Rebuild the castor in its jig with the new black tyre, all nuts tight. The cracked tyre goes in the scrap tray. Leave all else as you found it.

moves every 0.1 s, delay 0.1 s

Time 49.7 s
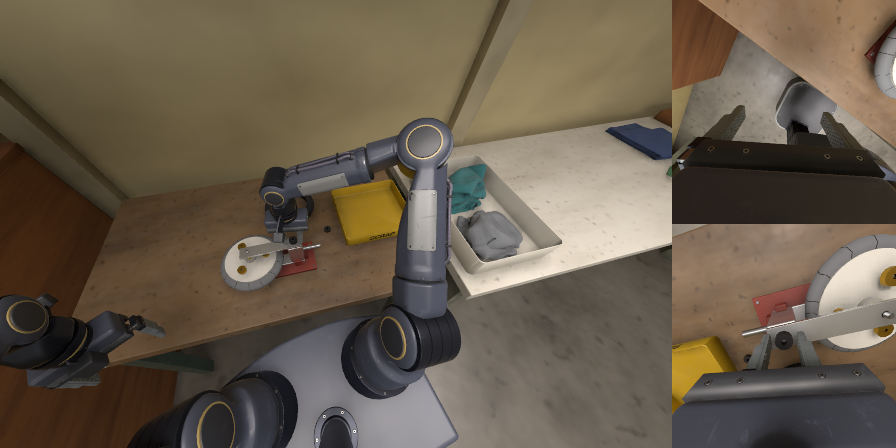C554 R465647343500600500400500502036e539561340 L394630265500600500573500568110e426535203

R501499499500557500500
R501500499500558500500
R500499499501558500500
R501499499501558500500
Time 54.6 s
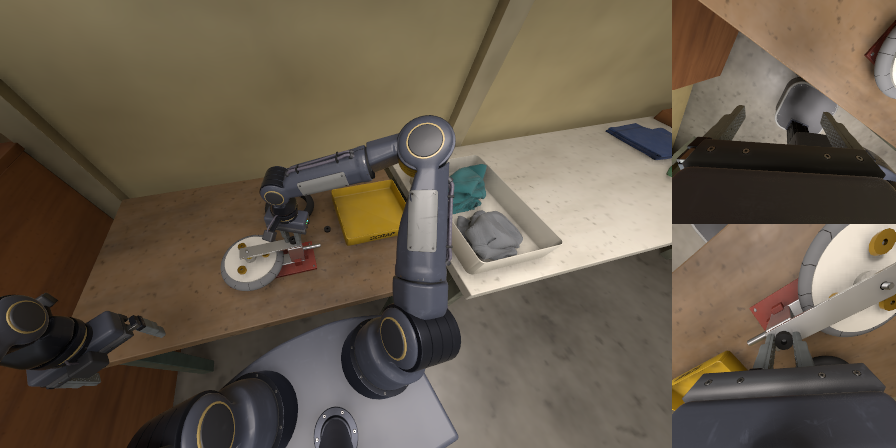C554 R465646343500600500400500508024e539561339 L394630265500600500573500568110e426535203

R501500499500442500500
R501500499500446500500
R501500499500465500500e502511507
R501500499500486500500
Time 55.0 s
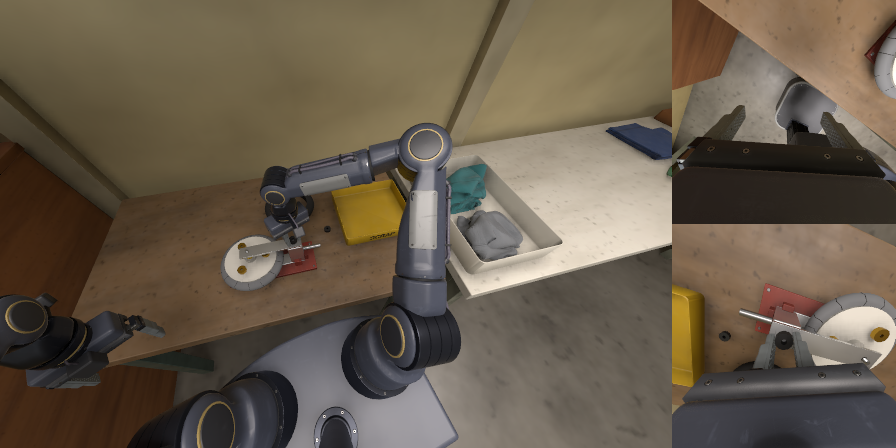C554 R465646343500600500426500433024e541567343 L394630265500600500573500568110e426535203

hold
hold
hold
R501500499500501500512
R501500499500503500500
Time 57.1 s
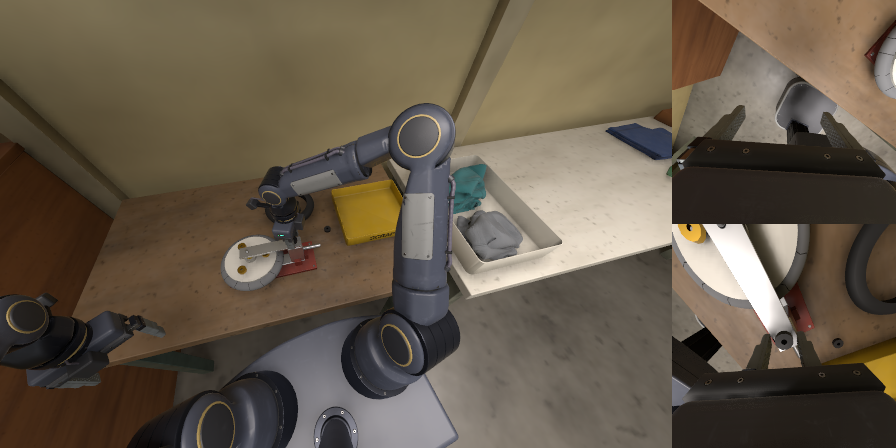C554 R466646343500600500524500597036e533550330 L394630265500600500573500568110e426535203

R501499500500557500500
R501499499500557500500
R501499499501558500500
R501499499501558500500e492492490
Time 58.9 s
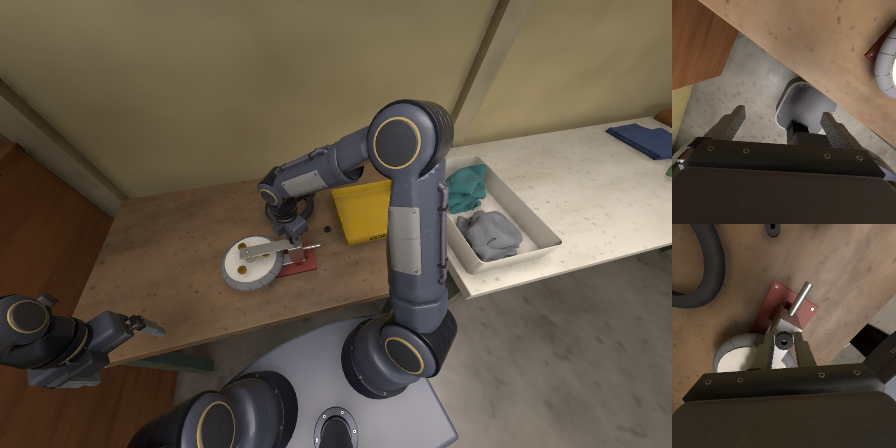C554 R465646343500600500578500438025e524542318 L394630265500600500573500568110e426534203

R501500499500452500500e510507512
R501499499500445500500
R501499499500443500500
R501499499500442500500
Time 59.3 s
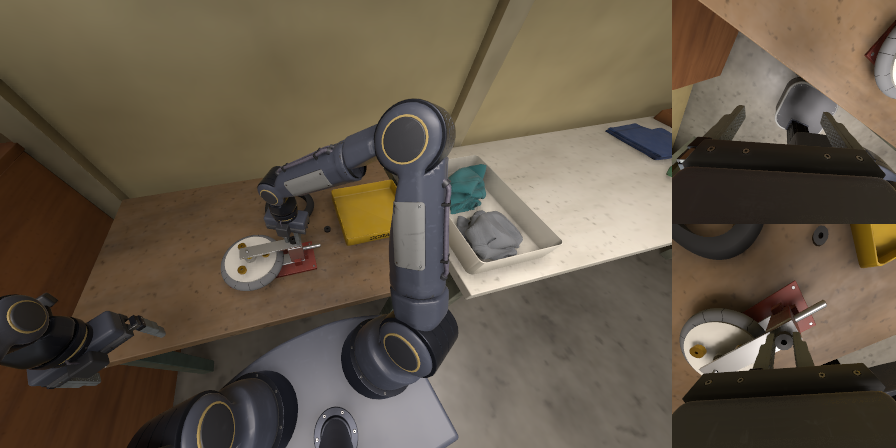C554 R465646343500600500600500491024e527544321 L394630265500600500573500568110e426535203

R501499499500443500500
R501499499500443500500
R501499499500443500500e510511513
R501499499500443500500
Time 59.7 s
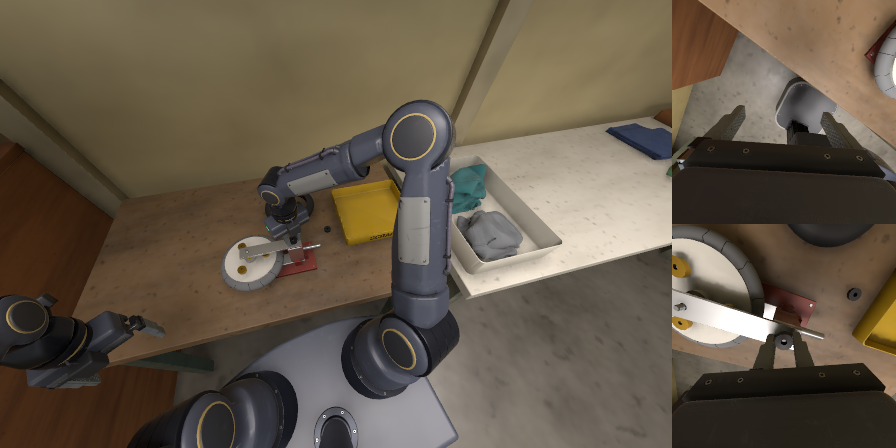C554 R465646343500600500565500576024e531548327 L394630265500600500573500568110e426535203

R501499499499443500500
R501499499500443500500
R501499499500443500500
R501499499499443500500e508514514
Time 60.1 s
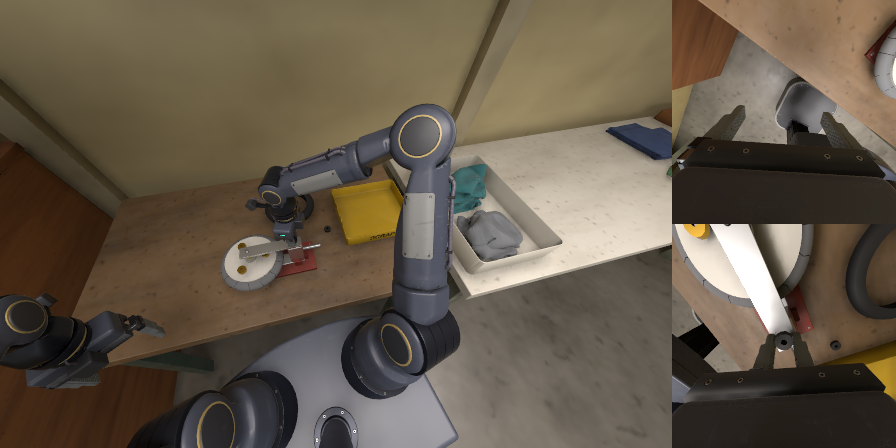C554 R465646343500600501487499599024e535552332 L394630265500600500573500568110e426535203

R501499499500442500500
R501499499500443500500
R501499499499443500500
R501499499500442500500e507516512
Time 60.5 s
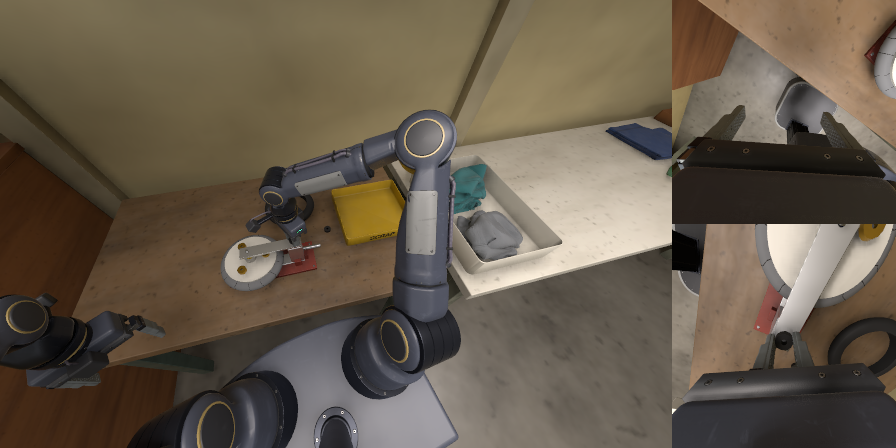C554 R465646343500600500418500557024e538558337 L394630265500600500573500568110e426535203

R501499499500443500500
R501499499500442500500
R501499499500443500500
R501499499500442499500e504516511
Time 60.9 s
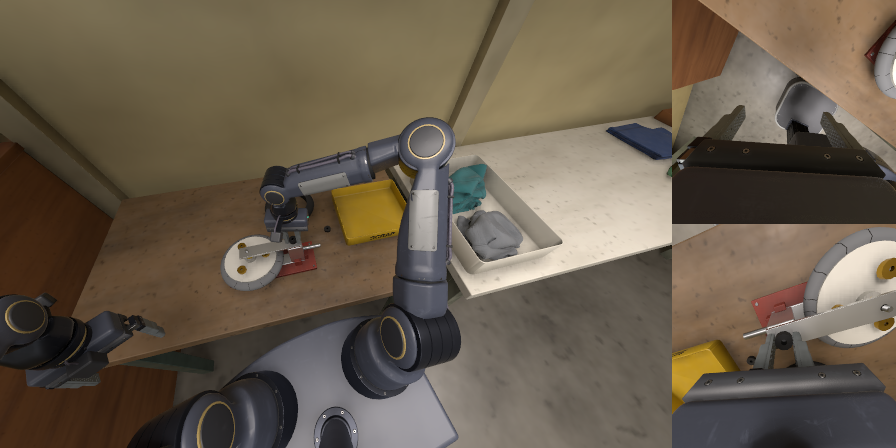C554 R465646343500600500401500488024e540562340 L394630265500600500573500568110e426535203

R501498499500446499500
R501496499500466500500
R500495500500487500500
R501496500
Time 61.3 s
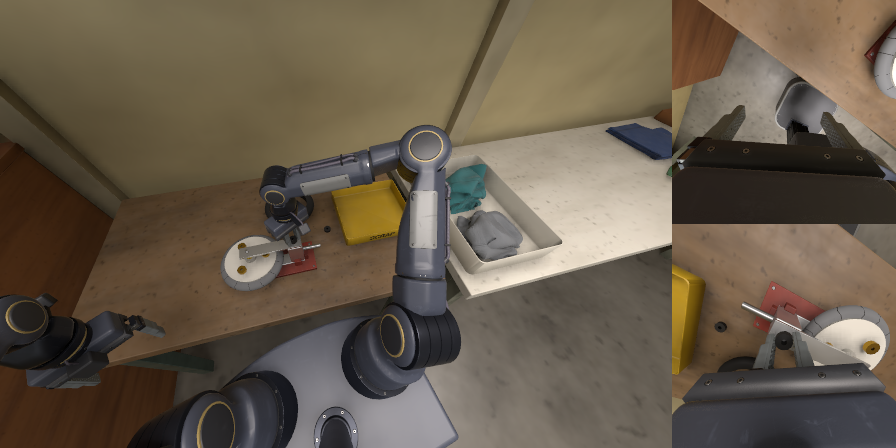C554 R465645343500600500434500425024e542568344 L394630265500600500573500568110e426535203

R501498499500500500500
R501499499
hold
hold
R500495499
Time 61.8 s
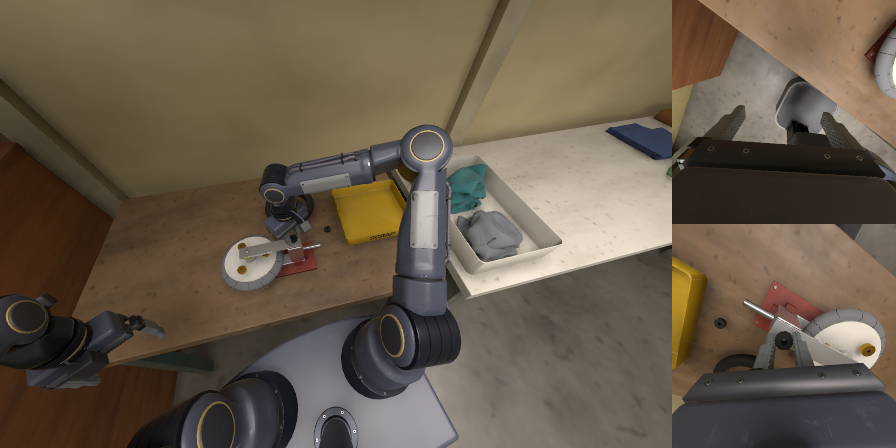C554 R465644343500600500434500425024e542567344 L394630265500600500573500568110e426535203

R501490500500502500500
R505484502500513500500
R509481504500527500500
R513487507500541500500e511485488
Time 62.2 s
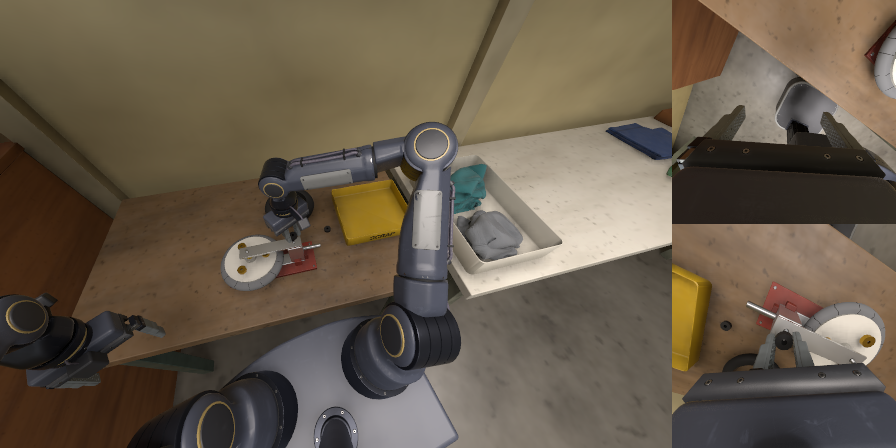C554 R467639344500600500421500439024e544563341 L394630265500600500573500568110e426535203

R516496508500550500500e511486489
R518504510500555500500e510487489
R518507510500556500500e509487488
R518509510500556500500e507489489
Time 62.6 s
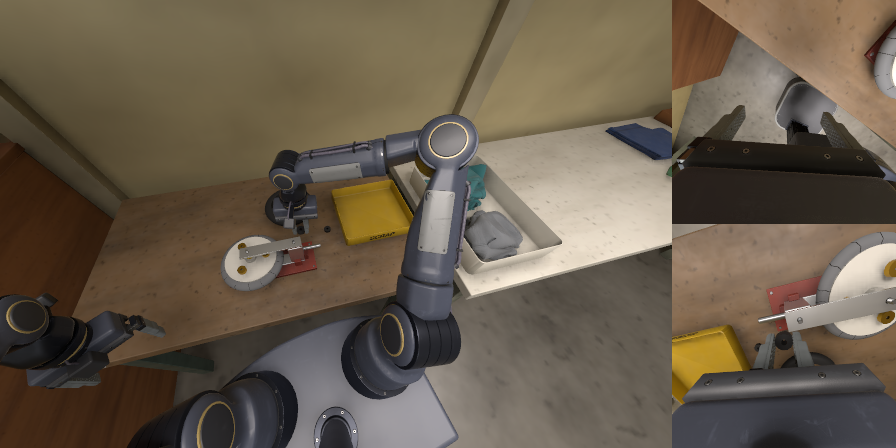C554 R474639348500600500401500510024e548558336 L394630265500600500573500568110e425535203

R518509509500556500500e505489489
R518511509500555499500e504490491
R518513509501556499500e502491492
R518514509501556500500
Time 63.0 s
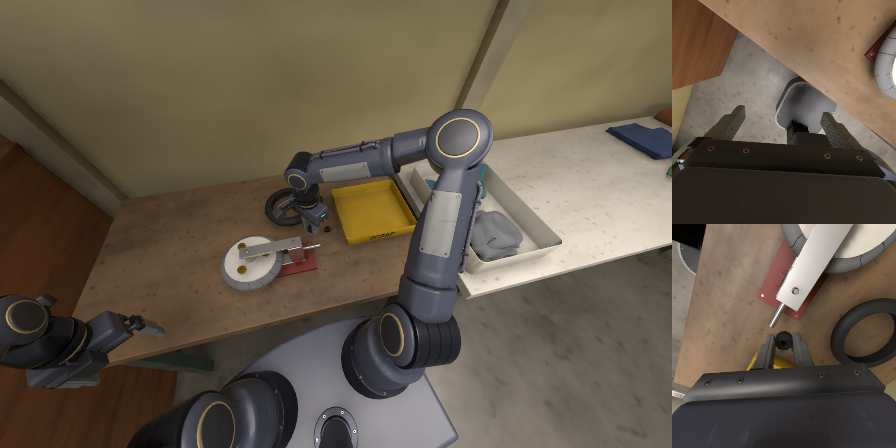C554 R480643352500600500431500573024e549554333 L394630265500600500573500568110e425535203

R518516509500556500500
R517519510500555500500
R517524510500555500500
R517531509500554500500
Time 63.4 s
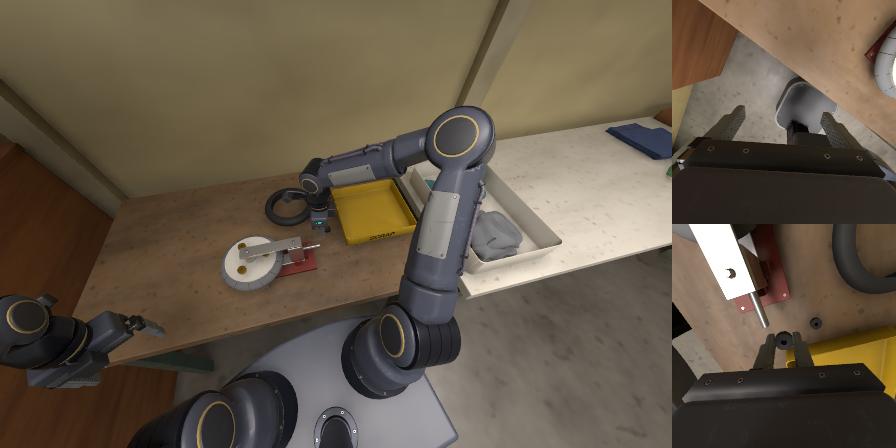C554 R488653357500600500516500599024e548552330 L394630265500600500573500568110e425535203

R516539508500551500500e493509510
R512542505501537500500e491514514
R507539503501522500500
R503528501
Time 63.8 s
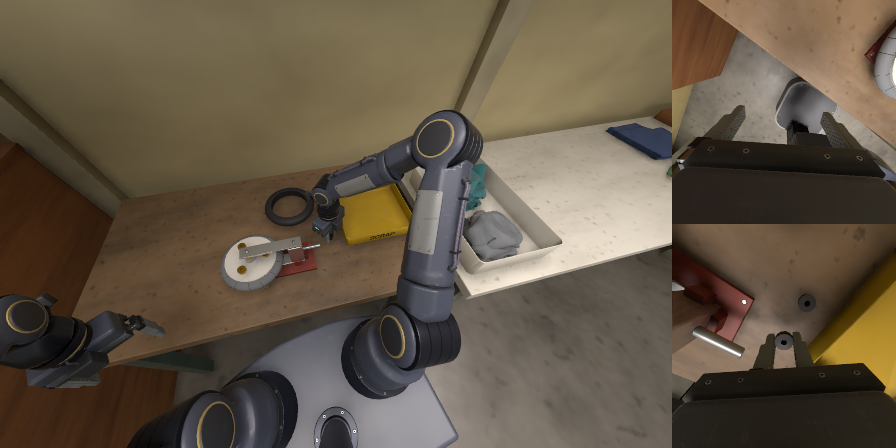C554 R493670360500600500566500576024e544557335 L394630265500600500573500568110e425535203

R501518499500503500500
R501508499
hold
hold
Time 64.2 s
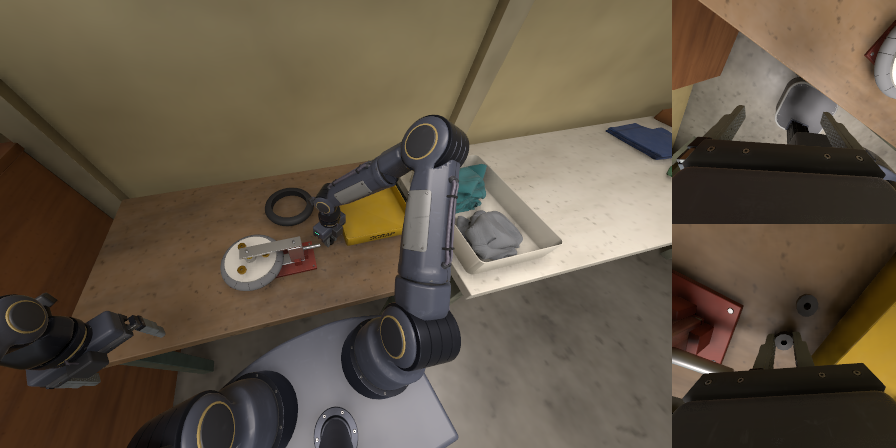C554 R493674360500600500568500574024e543559338 L394630265500600500573500568110e426535203

hold
hold
R500500499500499500528
hold
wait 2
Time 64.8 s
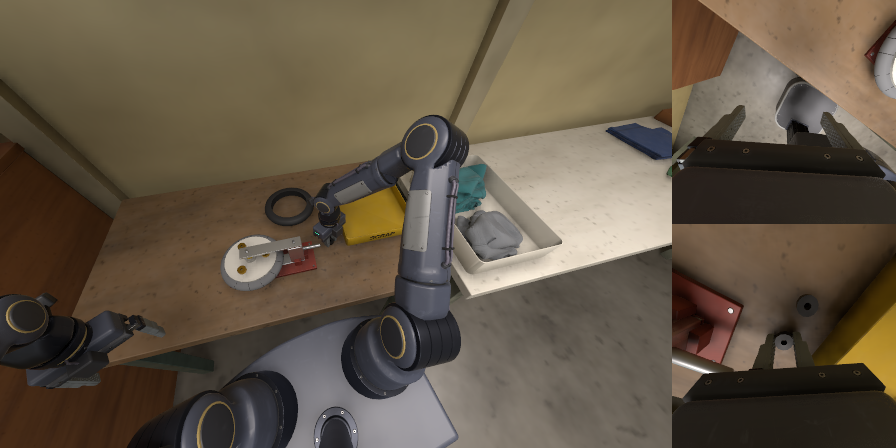C554 R493674360500600500567500574032e543559338 L394630265500600500573500568110e425535203

R501499500
R501499500
R501494500
R500484499
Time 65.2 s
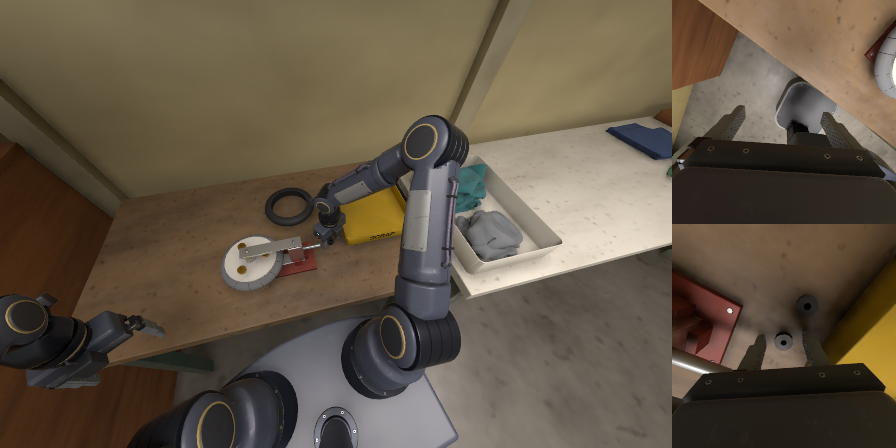C554 R494674360500600500567500574052e543559337 L394630265500600500573500568110e426535203

R499469498
R497455497500498500500
R490447495500494500500
R481443491500488500500
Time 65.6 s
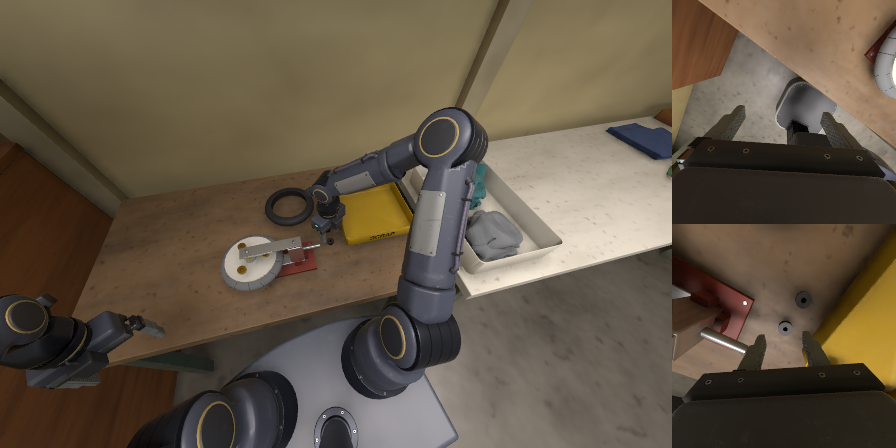C554 R491657359500600500564500577052e546551329 L394630265500600500573500568110e425535203

R470446486500481500500
R460455480500475500500e490494495
R451465476500470500500e481501504
R446475474500466500500
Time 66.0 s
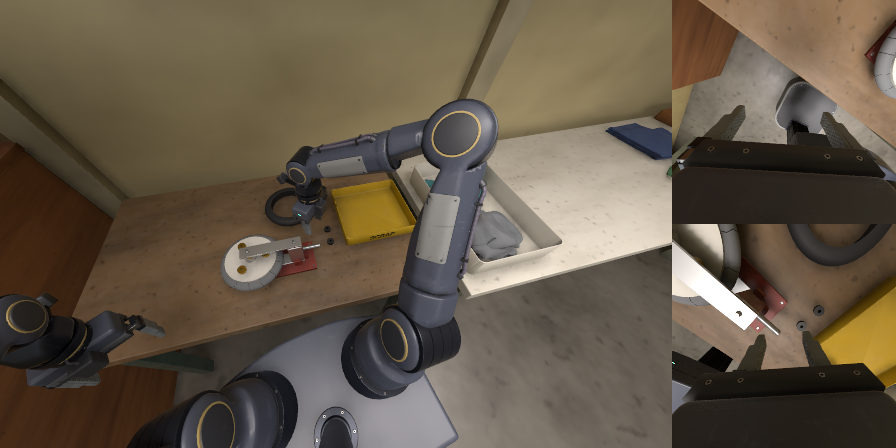C554 R475637351500600500534500594052e543547326 L394630265500600500573500568110e425535203

R444485473500465500500
R445493473500465500500
R453504477500470500500
R467515484500479500500
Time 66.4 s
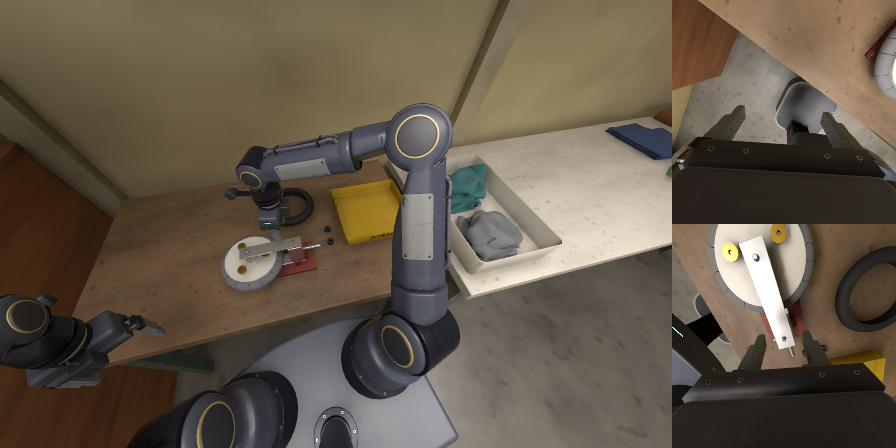C554 R453634341501600500486500599052e527552331 L394630265500600500573500568110e426535203

R484521492500490501500
R494519496500496501500
R500513498
hold
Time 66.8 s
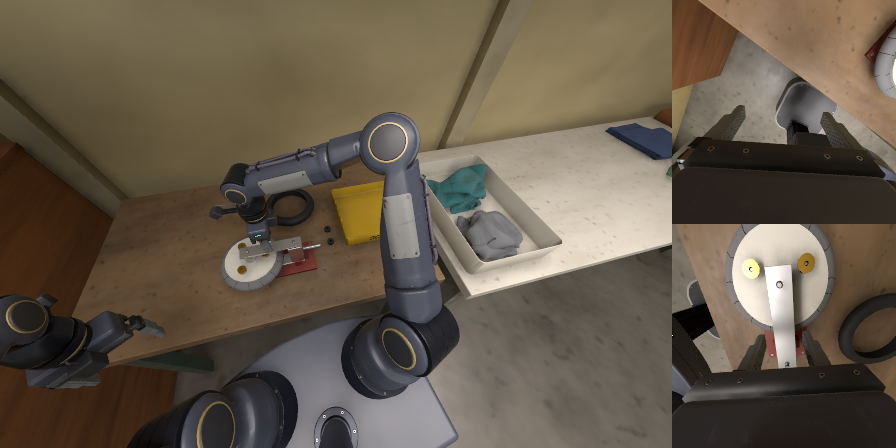C554 R448642339500600500476500597052e521556333 L394630265500600500573500568110e426535203

R502501500
hold
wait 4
R500504500
R500509500
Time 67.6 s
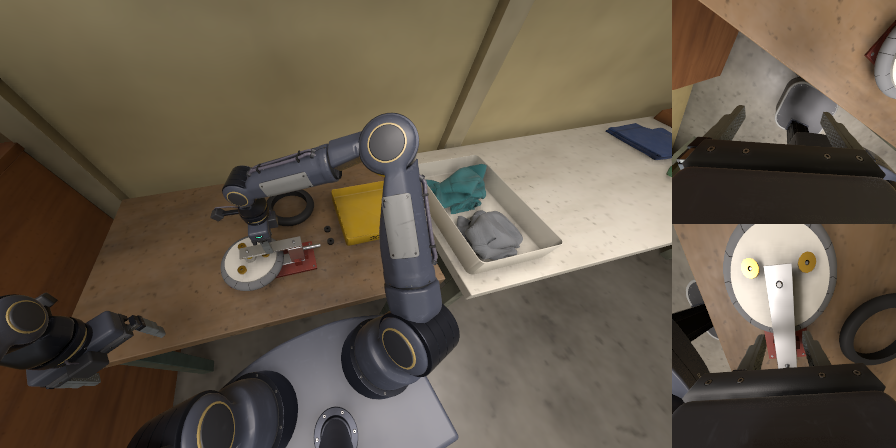C554 R448642339500600500476500597052e521556334 L394630265500600500573500568110e426535203

R501513499e498508506
R501513499
R501510500
R501507499
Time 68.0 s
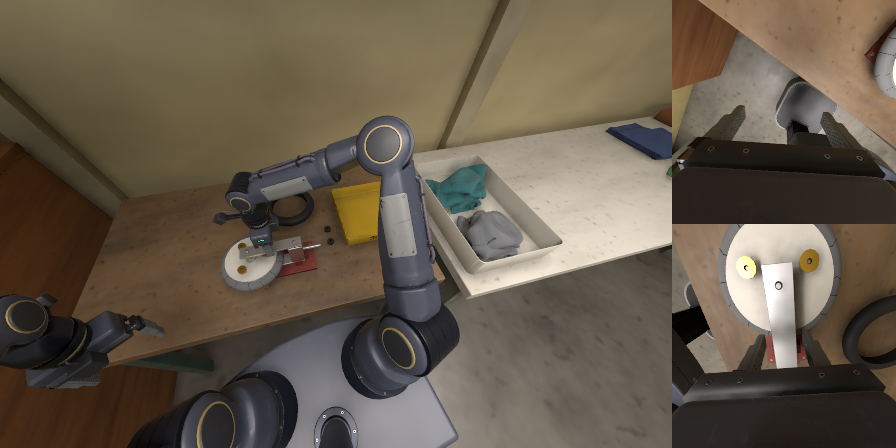C554 R448647339500600500476500597052e521558335 L394630265500600500573500568110e426535203

R501503499
hold
hold
hold
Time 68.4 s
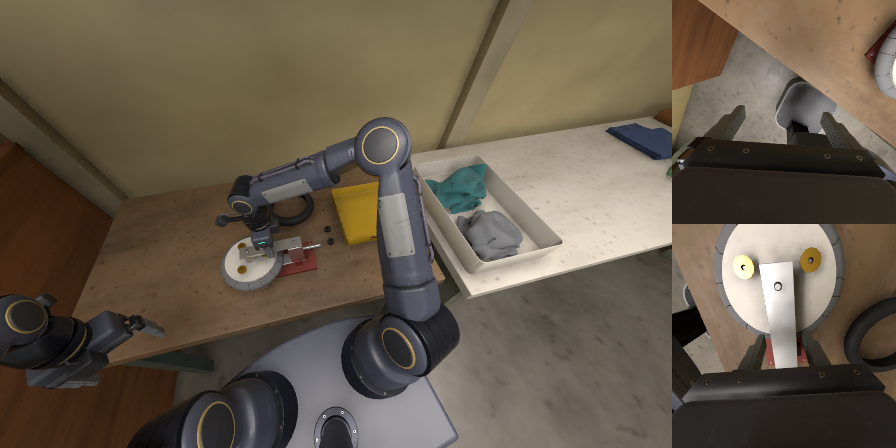C554 R448649339500600500476500597052e520559336 L394630265500600500573500568110e426535203

hold
R501499499500500500460
R501499499500500500460
R501499500500500500460
R501500500
R501500499500500500460
R501500499500500500464
hold
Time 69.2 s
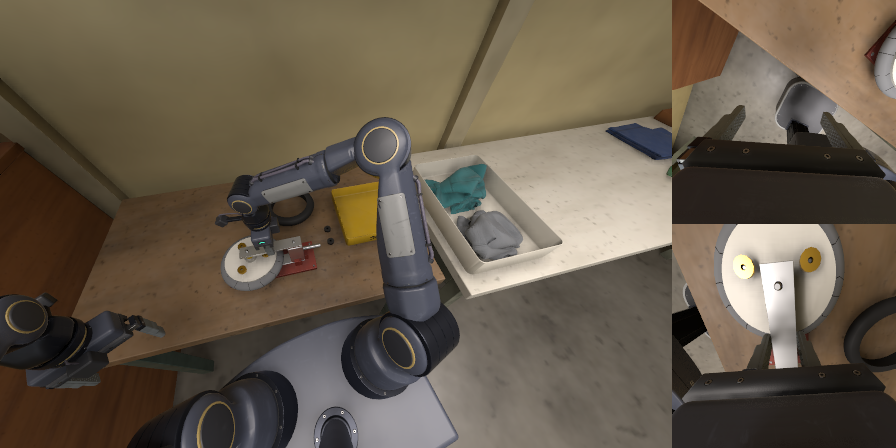C554 R448649339500600500476500597035e520559336 L394630265500600500573500568110e426535203

hold
R501493499
R501481499
R504473500500499500500
R511475500500497500500
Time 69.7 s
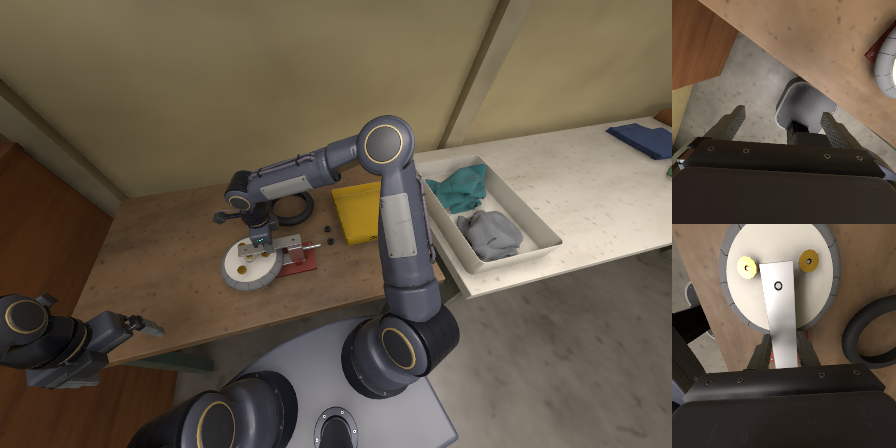C554 R449642339500600500476500597035e522556334 L394630265500600500573500568110e426535203

R524483500500495500500
R540494501500492500500
R553504501500490500500
R560511501500488500500e549491492
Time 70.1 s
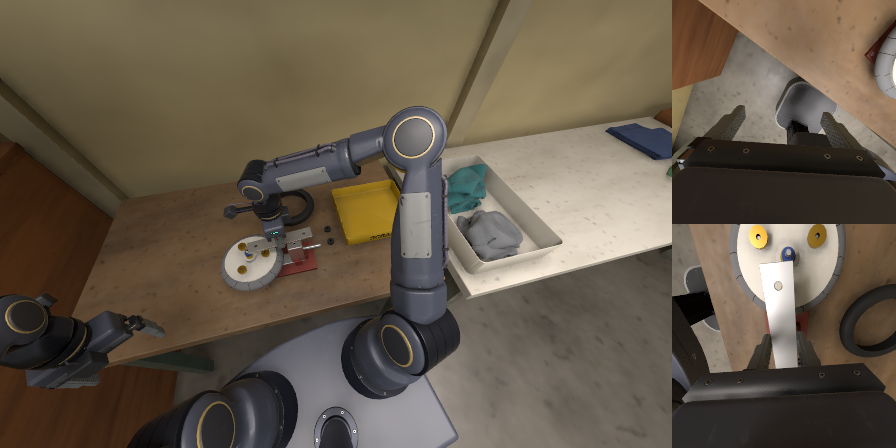C554 R460639339500600500467500595035e531553332 L394630265500600500573500568110e426535203

R562514500500487500500
R562516500500487500500
R561516500500487500500
R561516501500487500500
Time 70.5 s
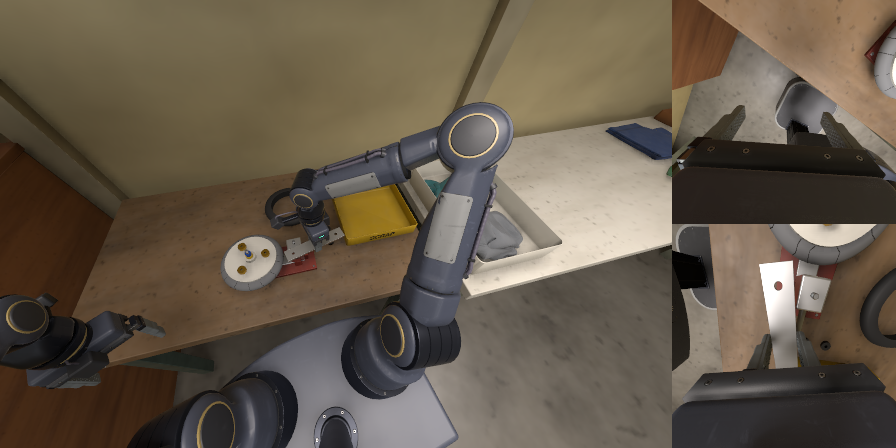C554 R486646340500600500450500587035e550549327 L394630265500600500573500568110e425535203

R562516501500488499500
R561515501500488499500
R561515500500487500500
R560515500500487500500
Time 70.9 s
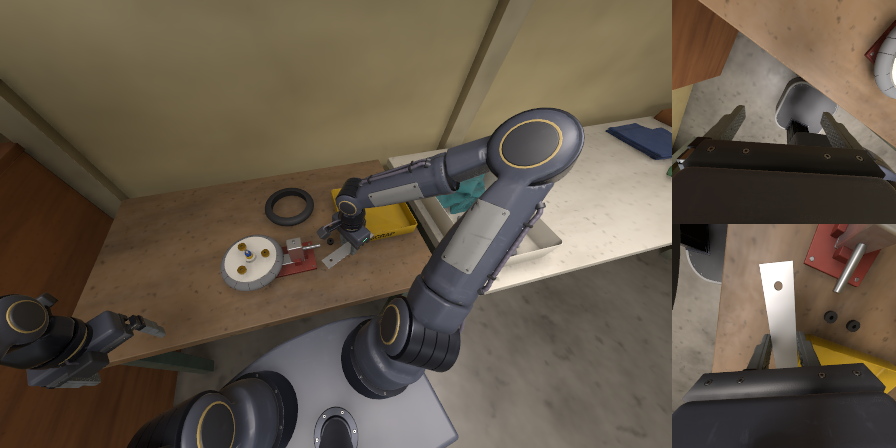C554 R511653340500600500435500576035e565545316 L394630265500600500573500568110e425535203

R562516501500487499500e522497475
R561516501500487499500
R561518501500487500500
R558521501500488500500
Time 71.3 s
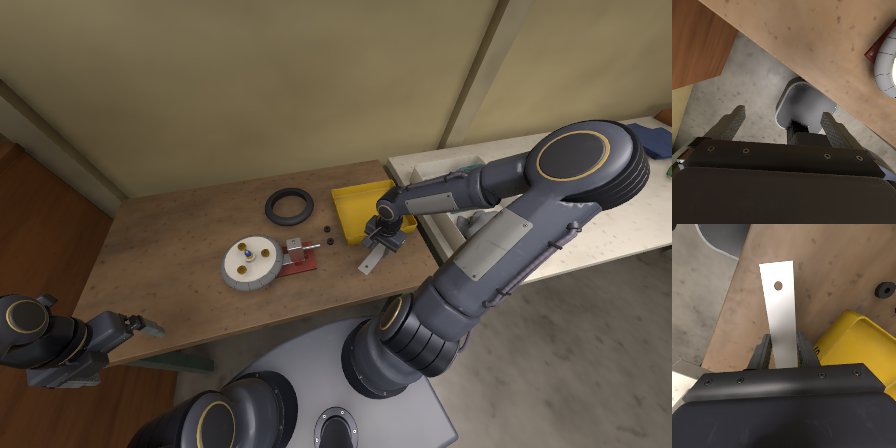C554 R537660341500600500422500563035e575544305 L394630265500600500573500568110e425535203

R547525500501490499500
R531527500501493499500
R517524500
R506519500500499500500
